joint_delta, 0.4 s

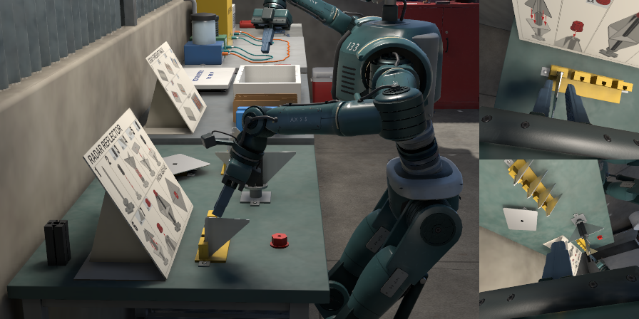R joints 117 91 -86 111 -54 95 141, 348 -346 346, 19 52 -84, -94 34 0, 0. L joints 91 89 -102 123 68 -60 -141, 418 390 118, 43 0 -90, 0 -100 0, 22. Torso joints 386. Base. Camera 260 1831 664, 8 -95 -29, -100 -7 -2

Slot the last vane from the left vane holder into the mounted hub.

L457486473488440559536500 B500500500
